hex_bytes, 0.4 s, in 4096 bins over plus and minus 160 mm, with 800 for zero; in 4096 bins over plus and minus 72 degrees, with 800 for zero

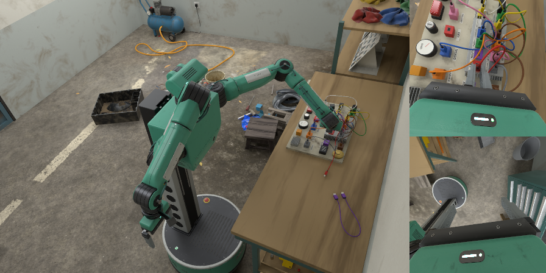R -286 1051 644, 0 100 0, -48 0 -88, 110. L 569 1356 1424, 30 78 55, 88 0 -48, 11. Base. Camera 1471, -8 68 73, 99 12 0

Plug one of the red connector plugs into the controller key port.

8008008008008008000007B580A8E9800800800F24800800800
